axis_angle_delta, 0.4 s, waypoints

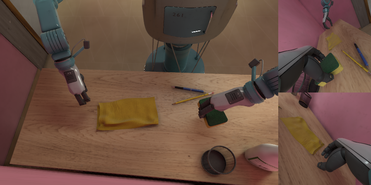R 520 -384 69, 0 0 -100, 94 34 1, 26, tips 15 26 125, 21 68 125, 4 68 125. L 566 73 92, 5 -13 -99, -33 94 -14, 51, tips 15 -13 125, 21 -79 125, 4 -80 126. Camera 794 -104 717, -41 -11 -91, -9 99 -8

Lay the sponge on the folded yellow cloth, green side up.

right position: 0.0 0.0 0.0; gripper: 2.6; thumb: 0.0 0.0 0.0; index: 0.0 0.0 0.0; middle: 0.0 0.0 0.0
left position: -0.7 -10.5 -0.1; rotation: -0.10 -0.03 -0.99 4.3; gripper: 3.7; thumb: 0.0 -0.3 0.0; index: 0.0 0.1 0.0; middle: 0.0 0.1 0.0
